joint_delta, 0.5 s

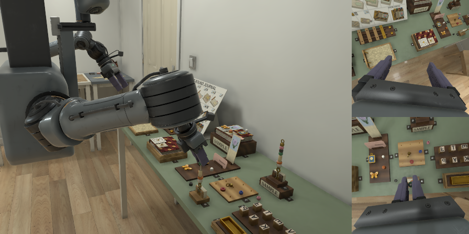R joints 122 53 -114 131 -69 -12 -20, 479 -225 144, 49 4 -87, 9 -100 0, 15. L joints 58 110 -28 132 -66 29 -75, 369 386 279, 48 -33 -81, -50 -86 5, 94. Torso joints 379. Base. Camera 35 -955 572, 40 86 -31, 91 -42 2

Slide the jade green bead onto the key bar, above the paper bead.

R474502490500516468493497 B500500500
